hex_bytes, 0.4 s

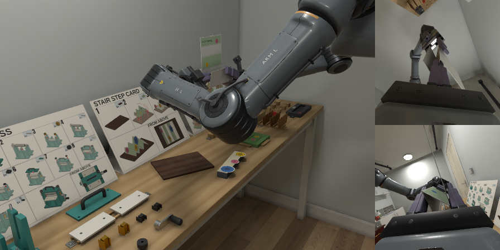R 114 232 1154, -61 -41 -68, -78 19 59, 47. L 64 237 1088, 61 0 79, -58 -68 45, 0. Base. Camera 1396, -1 35 94, 100 3 0

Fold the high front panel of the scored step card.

8058187F98087EB8040C4800800800800800800FFF800800800
